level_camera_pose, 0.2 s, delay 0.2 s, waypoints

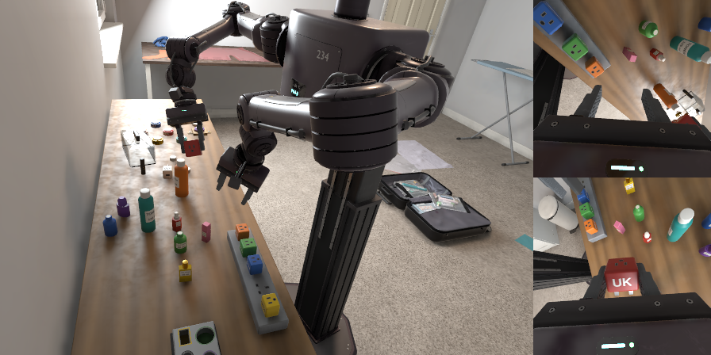R -166 464 882, 25 85 -47, -97 23 -10, 43. L -34 488 708, -23 92 32, -90 -32 28, 62. Base. Camera 1480, 6 52 85, 99 -11 0
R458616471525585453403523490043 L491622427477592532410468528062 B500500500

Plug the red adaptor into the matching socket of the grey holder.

R464615451529579445407508463033 L483609425465579550439440552062
